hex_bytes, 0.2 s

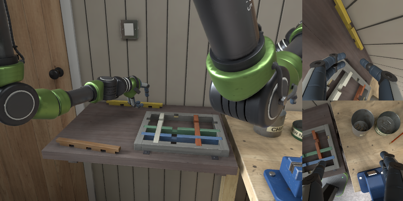R 367 252 670, 9 95 30, 95 1 -31, 126, tips 0 -75 146, 12 74 147, -12 74 147. L -40 371 946, 36 70 62, 63 -67 39, 34, tips 0 26 145, 12 -25 147, -12 -25 146. Base. Camera 464, 0 37 93, 100 1 0

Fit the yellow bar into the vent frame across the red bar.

8008008008008008000008008008008008008008008008008DC81F83F8549146CEBB9800800800800800800800800800800800800
